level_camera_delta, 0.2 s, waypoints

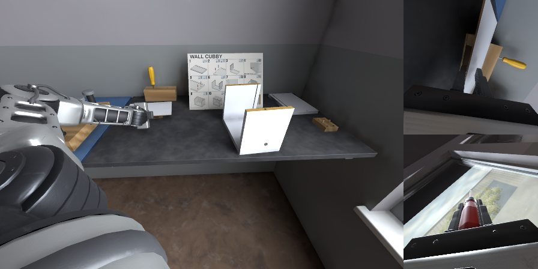R 491 274 -244, 47 -70 -53, 10 65 -76, 27. L -271 382 711, -12 43 90, -6 -90 42, 21. Base. Head 46 35. Camera 1214, 0 58 82, 100 0 0

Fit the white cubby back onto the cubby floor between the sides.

R500500500500500500490 L500499500500500500479 B500500500 E496501
